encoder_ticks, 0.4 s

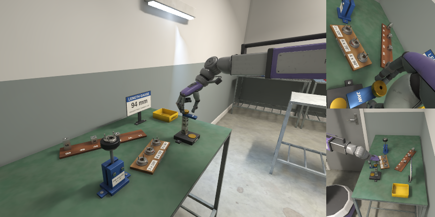R joints 37 84 107 35 -68 -70, 614 -289 147, 0 0 -100, 91 41 0, 37, tips 16 23 122, 24 74 123, 7 77 124, -9 31 78, -18 32 70. Torso joints 709. Base. Camera 553 423 400, 23 -91 -33, -97 -25 1
2466,3004,107,2443,1275,1256,37,16,23,122,24,74,123,7,77,124,-9,31,78,-18,32,70,709,0,0,2048

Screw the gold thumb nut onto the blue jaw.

2491,3007,132,2445,1261,1239,35,15,22,122,24,71,123,6,72,123,-9,31,77,-17,32,70,709,0,0,2047
